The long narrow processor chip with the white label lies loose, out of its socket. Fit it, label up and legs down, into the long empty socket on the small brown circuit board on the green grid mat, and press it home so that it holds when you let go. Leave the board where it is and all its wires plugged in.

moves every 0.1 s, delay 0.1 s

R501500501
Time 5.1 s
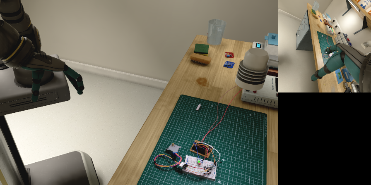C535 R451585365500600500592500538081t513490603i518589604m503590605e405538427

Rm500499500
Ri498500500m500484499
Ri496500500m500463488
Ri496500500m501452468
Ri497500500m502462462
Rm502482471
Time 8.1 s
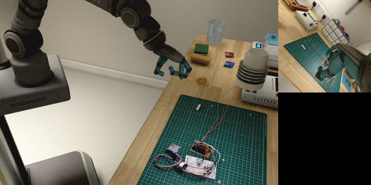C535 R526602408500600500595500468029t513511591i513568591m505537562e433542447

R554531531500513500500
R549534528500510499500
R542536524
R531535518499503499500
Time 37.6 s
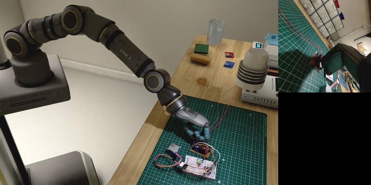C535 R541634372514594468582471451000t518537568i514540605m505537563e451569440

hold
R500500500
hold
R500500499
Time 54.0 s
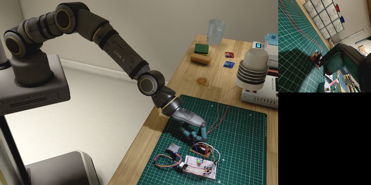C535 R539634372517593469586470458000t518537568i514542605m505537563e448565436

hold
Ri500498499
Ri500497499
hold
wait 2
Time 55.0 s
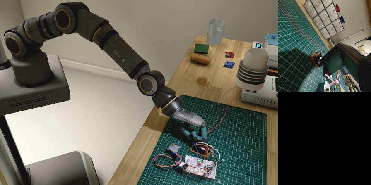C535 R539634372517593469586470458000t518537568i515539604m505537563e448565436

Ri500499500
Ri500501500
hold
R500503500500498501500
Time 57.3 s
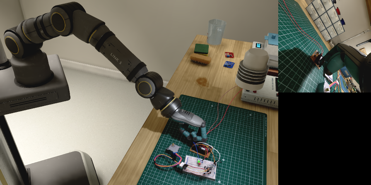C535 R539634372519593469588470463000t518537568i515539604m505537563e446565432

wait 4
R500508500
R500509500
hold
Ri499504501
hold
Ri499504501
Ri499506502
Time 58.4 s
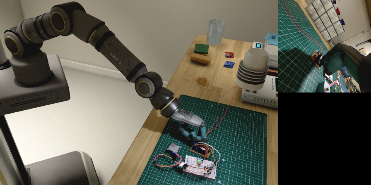C535 R538634372520593469588469463000t518537568i514541604m505537563e446565432

hold
hold
R501509500i499503501
R501510500i500502500
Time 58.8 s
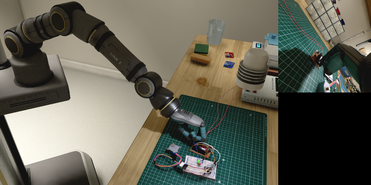C535 R538634373519593469588469463000t518537568i514541605m505537563e446565432

hold
R501510500501500502500i500502500
Ri499506502
Ri500501501
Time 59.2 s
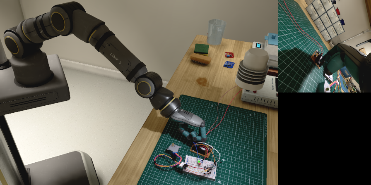C535 R538634373519593469588470463000t518537568i514541604m505537563e446565432

Ri500501500
hold
hold
R500510500i500500499
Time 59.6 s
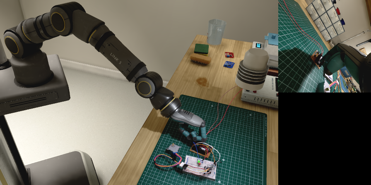C535 R538634372519593469588470463000t518537568i514541604m505537563e446565432

Ri500499500
Ri500497499
Ri501496499
R500512500i501495498
Ri501494498
R499512501i501493498
R499512501i501493497
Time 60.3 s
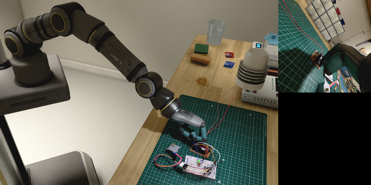C535 R539635372519593469588470463000t518537568i515539604m505537563e446565432

Ri501497499
Ri501495498
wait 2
Ri501493497
R500513500i501492496
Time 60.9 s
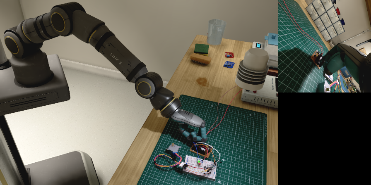C535 R539635372520593469588469463000t518537568i515539604m505537563e446565432

hold
Ri502492496
hold
hold
R499514503i499493496
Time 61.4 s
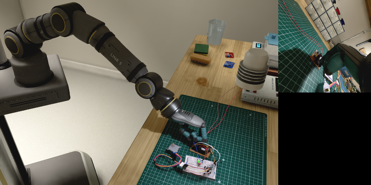C535 R539634372520593469588469463000t518537568i518535602m505537563e446565432

Ri500495498
Ri501500501
Ri502501501
Ri501501501
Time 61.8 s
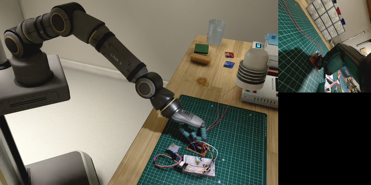C535 R538635373519593470588470463000t518536568i517526597m505537563e446565432

hold
Ri500502502
Ri499503503
R500513500i500503502
R500514499i499504502
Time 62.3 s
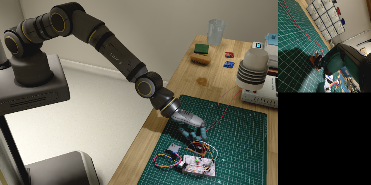C535 R538635373519594470588470463000t518535568i517526598m505537563e446565432

R501515499
Ri498506504
hold
Ri498509506
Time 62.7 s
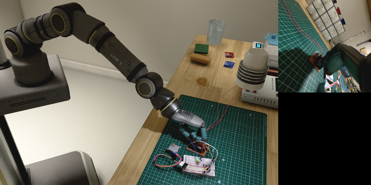C535 R538635373519593470588470463000t518536568i517526598m505537563e446565432

Ri498507504
Ri498507503
Ri497508504
Ri496510505
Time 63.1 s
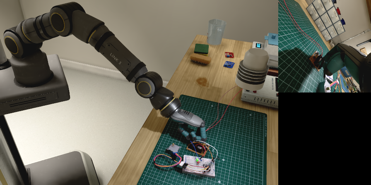C535 R538635373519593470588470463000t518536568i517527598m505537563e446565432

Ri496511506
hold
R501514499i495512505
R501513499
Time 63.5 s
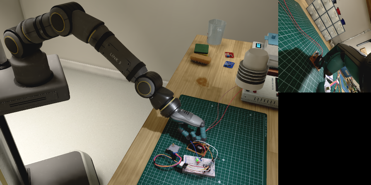C535 R538635373519594470588470463000t518536568i517528599m505537563e446565432

R501512498i495513505
R501510499i494515506
R501508499i494516507
R501507499
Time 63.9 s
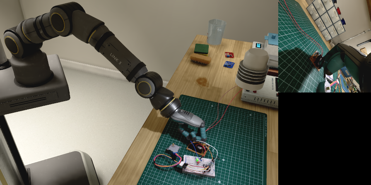C535 R538635373518594470588471463000t518537568i516531599m505537563e446565432

R501506499
R501505499i494511504
Ri495509503
R501504499i496506502
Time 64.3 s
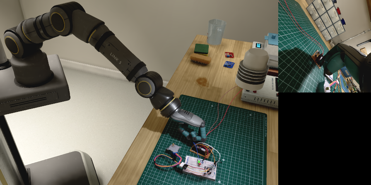C535 R538635373518594470588471463000t518537568i515540604m505537563e446565432

R501503500i496505502
Ri497502501
Ri498500500
Ri498499499
Ri498498499
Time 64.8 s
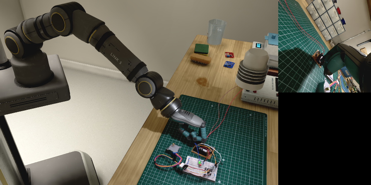C535 R538635372518594470588471463000t518537568i514543605m505537563e446565432

Ri498497499
Ri499496498
Ri499495498
Ri499495498
Ri500493498
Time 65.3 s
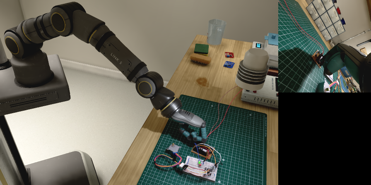C535 R539635372518594470588471463000t518537568i514542605m505537563e446565432

Ri500493497
Ri501492497
Ri501493496
hold
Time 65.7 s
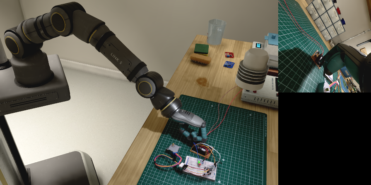C535 R539634372518594470588471463000t518537568i515537603m505537563e446565432

Ri500495498
Ri500498499
Ri500498499
Ri500498498
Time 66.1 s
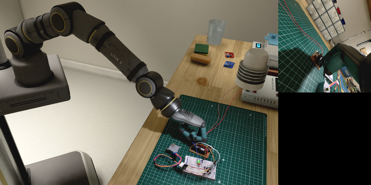C535 R539635372518594470588471463000t518537568i516533601m505537563e446565432

Ri500498499
hold
Ri500498500
hold
Ri500499499
Ri500499499
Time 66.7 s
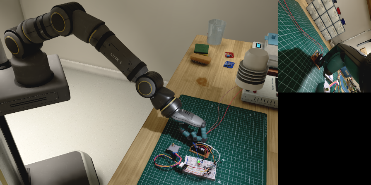C535 R538635372518594470588471463000t518537568i516532601m505537563e446565432

hold
R500502500i499500500
R500501500
R500499500
R500498501
R500496501
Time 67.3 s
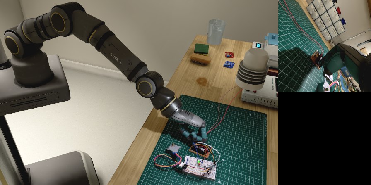C535 R538634372518594470588471463000t518537568i516532601m505537563e446565432

R500494501i499502501
R500494500i498506503
R500495500i498507504
Ri499506503
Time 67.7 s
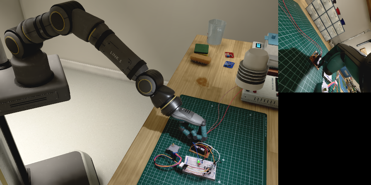C535 R538633372518594470588471463000t518537568i515537604m505537563e445564432

hold
hold
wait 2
R502500500498503497500
R504501499497506494500
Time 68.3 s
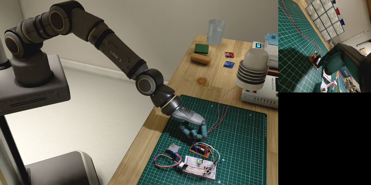C535 R538633372518594470588471463000t518537568i515540605m505537563e445564432

R506502498495509491500
R506502497494511490500
R505502498495510491500
R505502499496507493500
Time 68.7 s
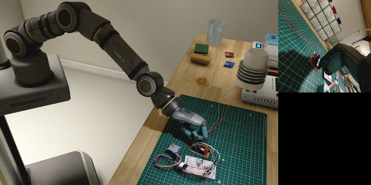C535 R540634371523590464581462456000t518537568i515540605m505537563e451567442

R503502499
hold
R500501500499501499500
hold
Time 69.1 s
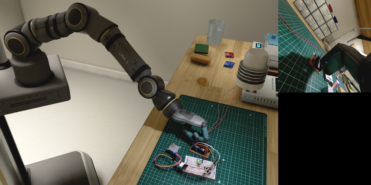C535 R541634371526588461577457453000t518537568i515540605m505537563e453570445

hold
R500500500
hold
hold
hold
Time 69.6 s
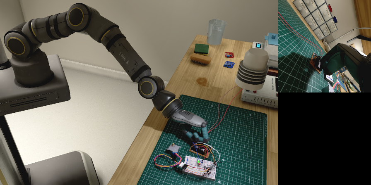C535 R541634371526588460577456453000t518537568i515540605m505537563e454570446

hold
R500500500
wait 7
R500500500
hold
hold
hold
hold
hold
R500500500
hold
hold
hold
R500500501
hold
hold
R500500500
hold
hold
hold
R501500501
hold
hold
hold
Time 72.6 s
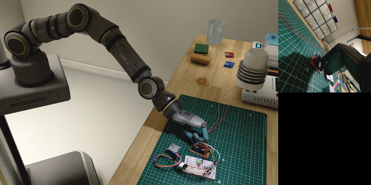C535 R541635371526588460577456453000t518537568i515540605m505537563e454571446

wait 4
R499500501
hold
hold
R499499501
hold
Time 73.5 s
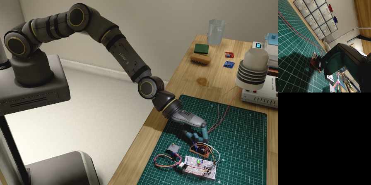C535 R541635371526588460577456453000t518537568i514541605m505537563e454570446

R499499501
R499500501
hold
hold
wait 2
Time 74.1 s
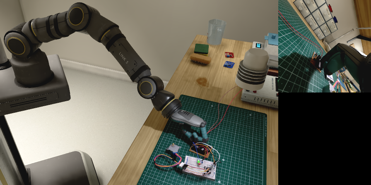C535 R541635372526588460577456453000t518537568i515541605m505537563e454570447

hold
hold
R500500500500499500500
R501500500500497500500
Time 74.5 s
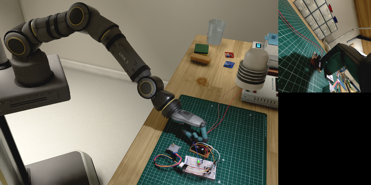C535 R541635372526588460577456453000t518537568i515541605m505537563e454570447

R501500499500496500500
R501499499500496500500
R501499499500496500500
R501499499500497500500
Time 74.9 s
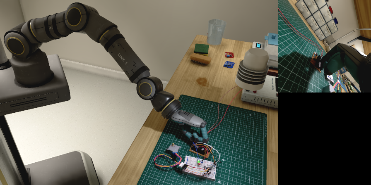C535 R541635371527588461579456456000t518537568i515540605m505537563e452569443

R501500500500497500500
R501500500
R501500500500498500500
hold
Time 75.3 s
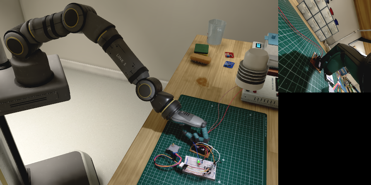C535 R541635371528588462580456459000t518537568i515540605m505537563e452568441

hold
hold
hold
R500498501
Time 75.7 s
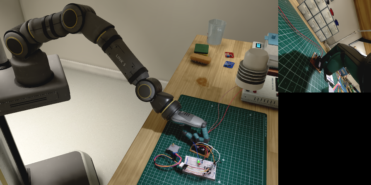C535 R541635371529588462580456459000t518537568i515540605m505537563e451568441

R499497501
R497496503500501499500
R494496504499502498500
R492497506498503497500
R489498507498503496500
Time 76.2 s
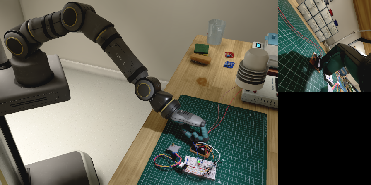C535 R540634372529587461579455459000t518537568i515540605m505537563e451566443

R489499507498503496500
R489501506498503496500e504499520
R492502505
R495504504
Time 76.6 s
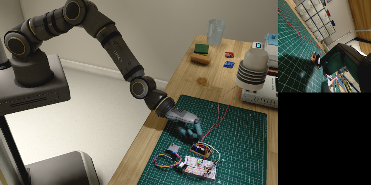C535 R537634374532585459576451457000t518537568i515540605m505537563e452565449

R497503502
hold
hold
R500501501
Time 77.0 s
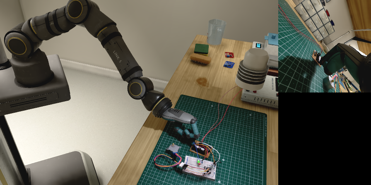C535 R536635374532585458575450457000t518537568i515540605m505537563e453566450

hold
hold
hold
hold
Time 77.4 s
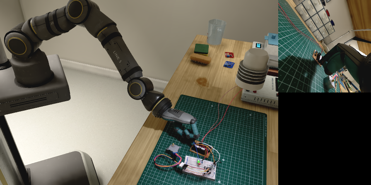C535 R536635375532585458575450457000t518537568i515540605m505537563e453566451

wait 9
R500500499
hold
hold
hold
hold
hold
